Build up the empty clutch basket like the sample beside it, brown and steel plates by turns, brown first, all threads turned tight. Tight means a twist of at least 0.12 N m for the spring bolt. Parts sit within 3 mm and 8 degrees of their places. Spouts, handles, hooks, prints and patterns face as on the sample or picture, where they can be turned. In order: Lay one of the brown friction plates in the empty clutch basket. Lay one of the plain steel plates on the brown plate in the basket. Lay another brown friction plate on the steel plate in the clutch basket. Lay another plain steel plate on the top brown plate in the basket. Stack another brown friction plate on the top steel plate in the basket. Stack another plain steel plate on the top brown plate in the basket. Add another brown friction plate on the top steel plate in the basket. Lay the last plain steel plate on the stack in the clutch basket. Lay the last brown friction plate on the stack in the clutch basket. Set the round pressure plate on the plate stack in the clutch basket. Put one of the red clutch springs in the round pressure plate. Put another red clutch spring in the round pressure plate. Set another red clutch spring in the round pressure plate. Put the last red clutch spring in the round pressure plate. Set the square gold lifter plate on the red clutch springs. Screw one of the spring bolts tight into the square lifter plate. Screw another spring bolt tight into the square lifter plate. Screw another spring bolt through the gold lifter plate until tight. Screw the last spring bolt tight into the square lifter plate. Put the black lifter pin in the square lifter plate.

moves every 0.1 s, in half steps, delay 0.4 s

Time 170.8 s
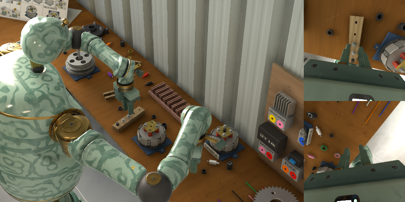C540 R529803521500600500482500402026e496750456 L468828616500600500563500422023e417770668

L498520499500502500500
L498522499
L500516500
L498510499
hold
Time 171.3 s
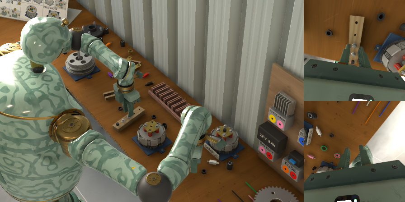C540 R529803521500600500482500402026e497750456 L468831616500600500563500422023e417772667

hold
L500498500500500500478
hold
hold
hold
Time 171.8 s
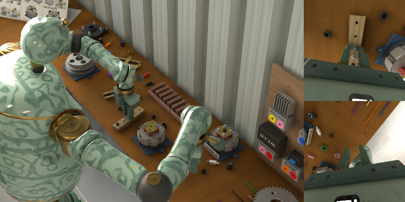C540 R529803521500600500482500402026e497750456 L468833616500600500562500422023e417774667

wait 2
L498486499
L498468499
L501442498500492500500
L504422495500480500500
L510428487500448500500
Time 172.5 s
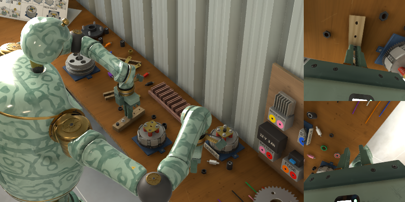C540 R529803521500600500482500402026e497750456 L468831616500600500562500422008e417773667

L516448481500416500500
L520460478497400501500
L522464479498394499500
L522468479498392499500
L520470478498392499500
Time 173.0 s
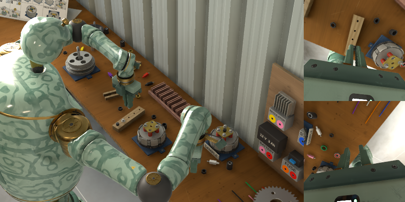C540 R529803521500600500482500402026e497750456 L471815613500600500591500459008e421757667

L521472476500392500500e519452473
L522474477500392500500e519450469
L522478479498392499500e518450466
L520480478498392499500
L520484478498392499500
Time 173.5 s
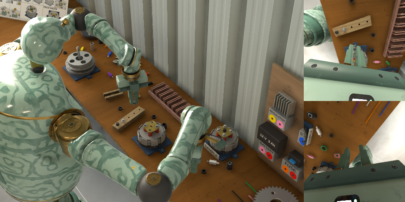C540 R529803521500600500482500402026e497750456 L476807608500600500588500547008e428742660

L522488477498392499500
L522494477500392500500
L520500478500392500500
L520506478499392497500
L522512477499392497500
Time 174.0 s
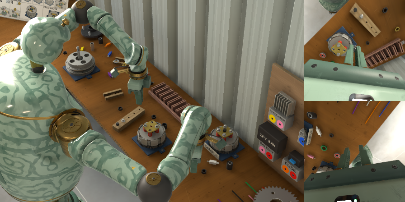C540 R529803521500600500482500402026e497750456 L482803602500600500506501600008e432729650

L522518479498392499500
L522520479500396500500e517498459
L518524482501406498500e519518473
L515528484501420498500e516522481
L509528489498446499500
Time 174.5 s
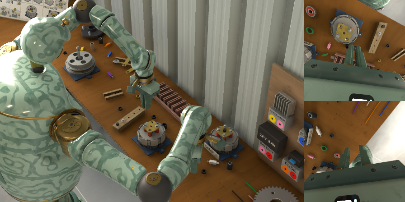C540 R529803521500600500482500402026e497750456 L488806596499600500418500557008e436721637

L505524493498470499500
L501514498501486498500
hold
hold
L500498500
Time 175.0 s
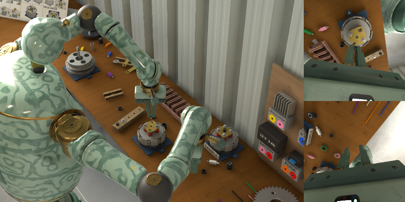C540 R529803521500600500482500402026e497751456 L492813592500600500400500496008e440726632

L500500500
L498506499499502502500
L498514499
L500516500
L500514500
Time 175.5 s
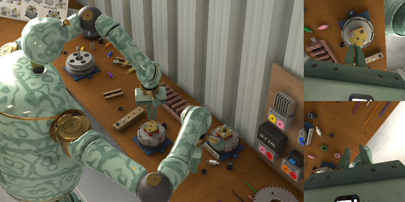C540 R529803521500600500482500402026e497751456 L492813592500600500400500495008e440726631

L498510499
L498508499
hold
hold
L500500500500530500500
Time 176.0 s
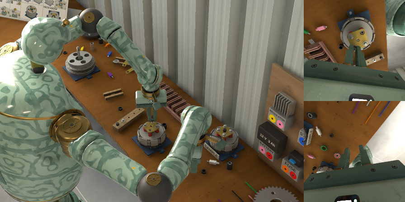C540 R529803521500600500482500402026e497751456 L492817592499600500400499496008e441728631

L500500500500564500500
L500500500499588502500
L500500500499602502500
L500500500500606500500
L500500500500608500500
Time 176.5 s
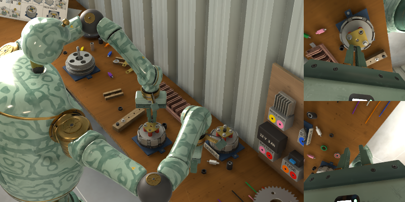C540 R529803521500600500482500402026e497751456 L492818592500600500402500519008e441731633

L500500500500608500500e500534515
L500500500500606500500
L500500500500606500500
L500500500500608500500
L500500500500608500500
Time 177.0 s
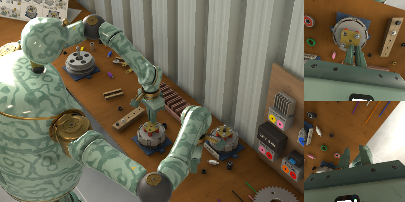C540 R529803521500600500482500402026e496750455 L492818592499600500462500592008e441740638

L500500500500606500500
L500500500500606500500
L500500500500608500500
L500500500502608501500
L500500500502606501500
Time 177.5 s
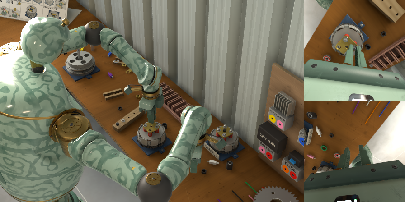C540 R529803521500600500482500402026e497750456 L492818592500600500557500582008e441750642

L500500500500606500500
L500500500500606500500
L500500500500606500500
L498500499500608500500
L498500499500608500500
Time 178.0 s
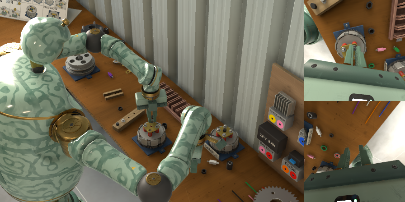C540 R529803521500600500482500402026e497750456 L492818592499600500600501495008e440758642

L498500499500606500500
L498500499500606500500
L498500499500608500500
L497500501500608500500
L497500501500604500500
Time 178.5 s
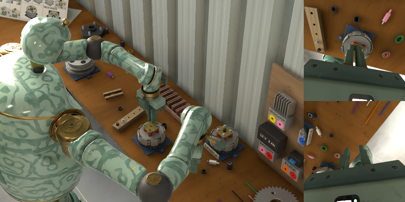C540 R529803521500600500482500402026e497750456 L492818592500600500540500408008e440766641

L497500501500596500500
L497500501500582500500
L497500501500554500500
L499500502500528500512
L499500502500512500500
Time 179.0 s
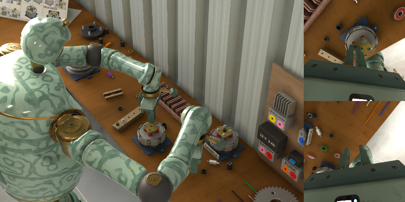C540 R529803521500600500482500402026e496750455 L492818592500600499455499411008e439773639

hold
L498500499
L498500499502492501500
L498498499500460500500
L500498500500422500500
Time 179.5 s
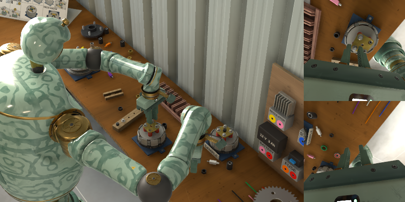C540 R529803521500600500482500402026e497750456 L492818592499600499432499426020e438775639

L500500500500400500500
L500498500500392500500
L498498499500390500500e501476507
L498498499500390500500
L498498499501390498500
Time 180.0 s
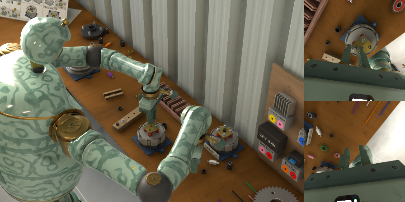C540 R529803521500600500482500402026e497750456 L492818592499600500486500401020e439771640

L500500500501390498500
L498500499498388499500
L498498499498388499500
L500498500500390500500
L500498500500390500500
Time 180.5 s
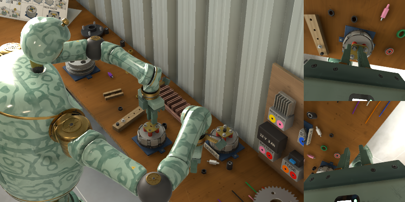C540 R529803521500600500482500402026e497750456 L492818592500600500571500430020e440763642

L498498499500390500500
L498498499500390500500
L498498499498390499500
L500498500498390499500
L500498500500390500500
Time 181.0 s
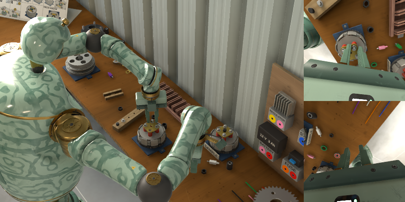C540 R529803521500600500482500402026e497750456 L492818592500600500596500527020e441755642

L498498499500390500500
L498498499498388499500
L498500499498388499500
L498500499500390500500
L500498500500390500500
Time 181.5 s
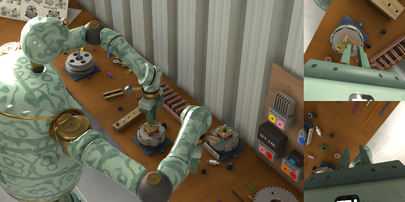C540 R529803521500600500482500402026e497750456 L492818592499600500526500597020e441746640

L500498500498390499500
L498498499498392499500
L498498499500406500500
L500498500500424500500
L500500500500456500500
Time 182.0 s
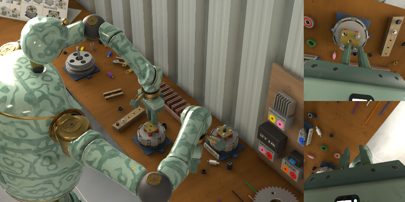C540 R529803521500600500482500402026e497750456 L492818592499600500429500571020e441737637

hold
L497498501500498500500
L497498501500500500481
hold
L500500500
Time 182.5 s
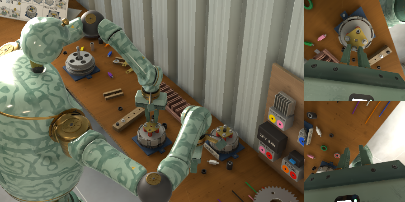C540 R529803521500600500482500402026e497750456 L492818592499600500402499521020e442732633

hold
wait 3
L500500500500534500500
L500500500500568500500
L500500500500590500500
L500500500500604500500e500528517
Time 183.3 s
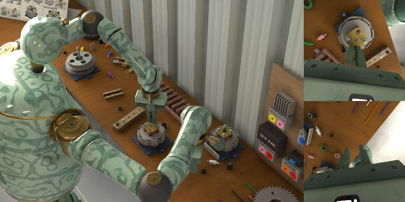C540 R529803521500600500482500402026e497750456 L492818592499600500402499521008e441732633

L500500500500610500500
L500500500500610500500
L500500500500610500500
L500500500500610500500
L500500500500610500500
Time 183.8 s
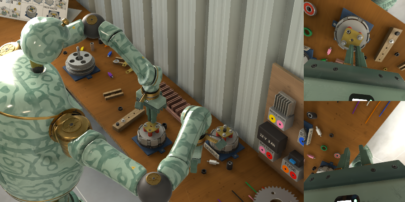C540 R529803521500600500482500402026e497751456 L492818592499600500442500582008e441739638

L500500500500608500500
L500500500500610500500
L500500500500610500500
L500500500500610500500
L500500500500610500500
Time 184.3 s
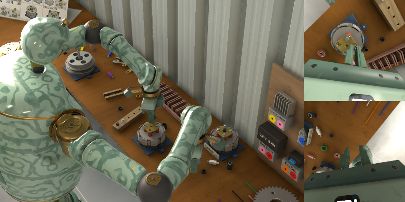C540 R529803521500600500482500402026e496750455 L492818592499600500541501591008e441749641

L500500500500610500500
L500500500500610500500
L500500500500610500500
L500500500500610500500
L500500500500610500500
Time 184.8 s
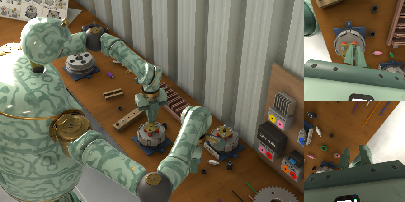C540 R529803521500600500482500402026e497750456 L492818592499600499599501511008e440758642

L500500500501610498500
L499500502501610498500
L499500502500610500500
L499500502500610500500
L499500502500608500500
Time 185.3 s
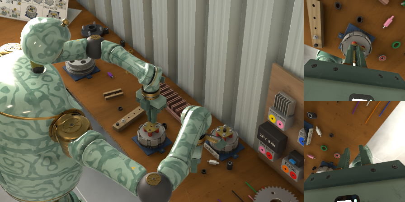C540 R529803521500600500482500402026e497750456 L492818592499600499552500414008e440766641

L499500502500598500500
L499500502500582500500
L499500502500556500500
L499500502500530500512
L499500502500512500500
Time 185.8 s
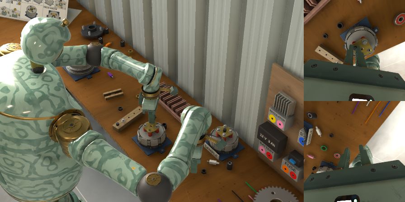C540 R529803521500600500482500402026e497750456 L492818592499600499456499410008e439773639

L498500499500504500500
hold
L498498499500492500500
L498498499500458500500
L500498500500422500500
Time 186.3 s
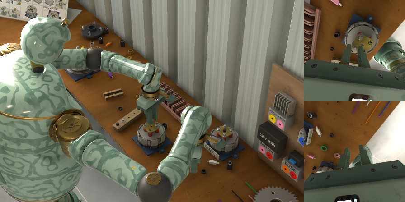C540 R529803521500600500482500402026e497750456 L492818592499600499432499426020e439775639

L498500499500400500500
L498498499500392500500e501478507
L500498500500390500500
L500500500500390500500
L498500499501390498500
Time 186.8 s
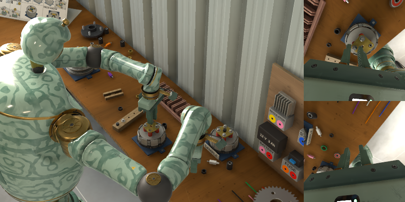C540 R529803521500600500482500402026e497750456 L492818592499600499476499403020e439771640

L498498499501390498500
L498498499500390500500
L500498500500390500500
L500498500500390500500
L500498500498388499500
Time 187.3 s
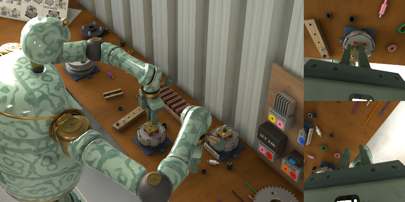C540 R529803521500600500482500402026e497750456 L492818592500600500571500430020e440764642

L498498499498388499500
L498498499500390500500
L498498499500390500500
L498498499500390500500
L500498500500390500500
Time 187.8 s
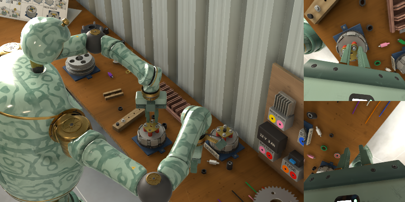C540 R529803521500600500482500402026e497750456 L492818592500600500596500527020e441755642

L500498500498390499500
L498498499498390499500
L498498499500390500500
L498498499500390500500
L500500500500388500500
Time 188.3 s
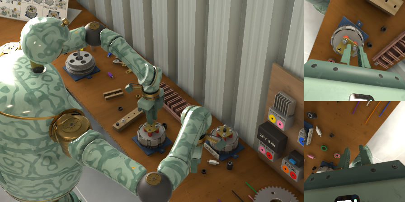C540 R529803521500600500482500402026e497750456 L492818592499600500535500593020e441746640

L500500500498390499500
L500498500498392499500
L498498499500404500500
L498498499500424500500
L498498499500458500500
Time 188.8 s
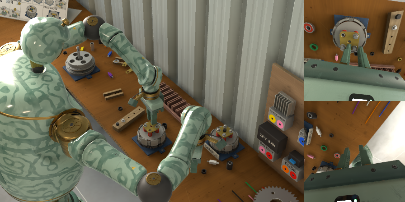C540 R529803521500600500482500402026e497750456 L492818592499600500437499577020e442737637

L499498502500486500500
L499500502
L500500500500500500480
hold
hold
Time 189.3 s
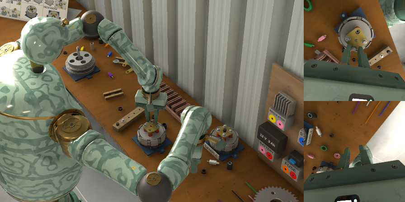C540 R529803521500600500482500402026e497750456 L492818592499600500402499522020e441732634

hold
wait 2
L498498499500534500500
L498498499500568500500
L498498499500590500500
L498500499500602500500
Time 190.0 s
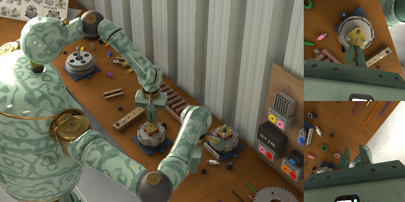C540 R529803521500600500482500402026e497750456 L492818592499600500402499521008e441732634

L498500499500608500500e500532515
L498500499500610500500
L498500499500610500500
L498500499500610500500
L498500499500610500500
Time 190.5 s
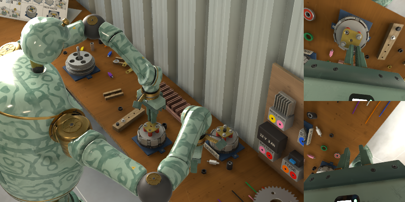C540 R529803521500600500482500402026e496750455 L492818592499600500460500592008e441740638

L498500499500610500500
L498500499500610500500
L500500500502610501500
L499500502502610501500
L499500502500610500500
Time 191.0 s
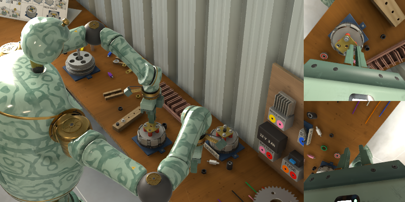C540 R529803521500600500482500402026e496750455 L492818592500600500550501587008e441749641

L499500502500610500500
L499500502500610500500
L499500502500610500500
L499500502500610500500
L499500502500610500500
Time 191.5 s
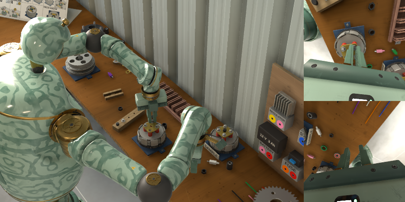C540 R529803521500600500482500402026e496750455 L492818592499600500600500491008e440758642

L499500502500610500500
L499500502500610500500
L499500502501610498500
L499500502501610498500
L499500502500608500500
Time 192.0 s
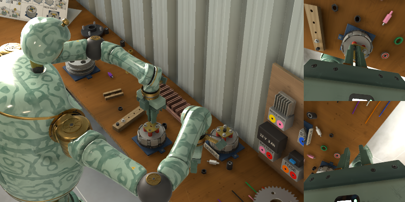C540 R529803521500600500482500402026e496750455 L492818592499600499552500414008e440766641

L499500502502598501500
L499500502500584500500
L499500502500556500500
L499500502500530500512
L499500502500512500500
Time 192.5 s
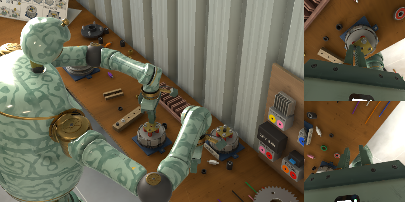C540 R529803521500600500482500402026e497750456 L492818592499600499456499410008e439773639

hold
hold
L499498497501494498500
L499498497501460498500
L498498499500422500500
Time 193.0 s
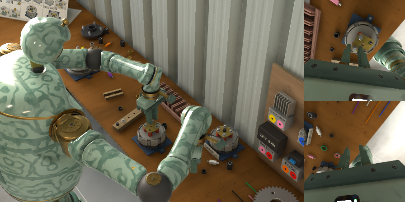C540 R529803521500600500482500402026e497750456 L492818592499600499432499426020e438775639

L498500499500400500500e503480508
L500500500500392500500
L498498499500390500500
L498498499500390500500
L498498499500390500500
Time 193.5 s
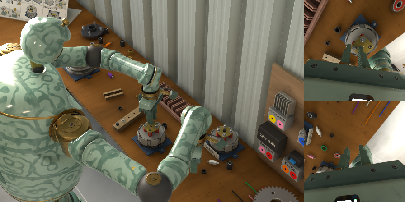C540 R529803521500600500482500402026e497750456 L492818592500600500475500403020e439772640

L500498500500388500500
L500498500498388499500
L498500499498390499500
L498498499500390500500
L500498500500390500500
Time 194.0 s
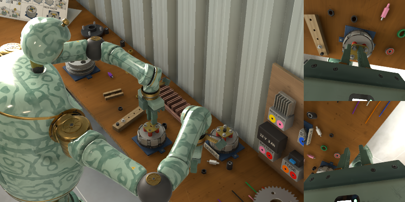C540 R529803521500600500482500402026e497750456 L492818592499600500571501430020e440763642

L500498500500390500500
L498498499500390500500
L498498499500390500500
L498500499500388500500
L500498500500388500500
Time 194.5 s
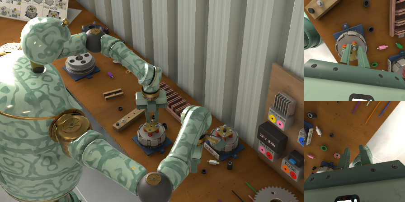C540 R529803521500600500482500402026e497750456 L492818592500600500596500526020e441755642

L500498500498390499500
L498498499498390499500
L498498499500390500500
L498498499500390500500
L500500500500390500500
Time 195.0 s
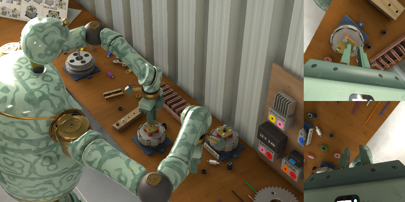C540 R529803521500600500482500402026e497750456 L492818592499600500515500599020e441746640

L499500502500390500500
L498498499500392500500
L498498499498404499500
L500498500498424499500
L500498500500456500500
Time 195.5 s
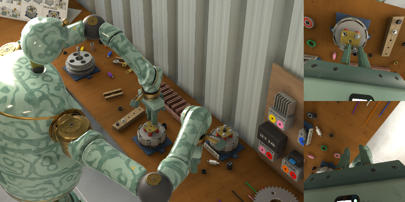C540 R529803521500600500482500402026e497750456 L492818592499600500429499571020e442737636

hold
L498500499
L498500499500502500480
hold
hold
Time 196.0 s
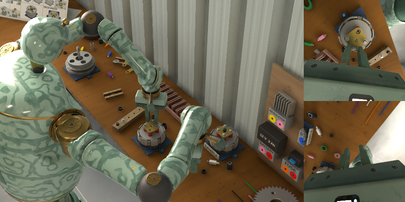C540 R529803521500600500482500402026e497750456 L492818592499600500402499521020e442732633

hold
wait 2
L500498500500532500500
L500498500500566500500
L500498500500590500500
L500498500500604500500
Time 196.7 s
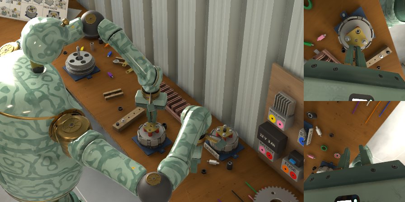C540 R529803521500600500482500402026e497750456 L492818592499600500402499522008e442732633

L500498500500610500500
L500498500500610500500
L500498500500610500500
L500498500500610500500
L500498500500610500500
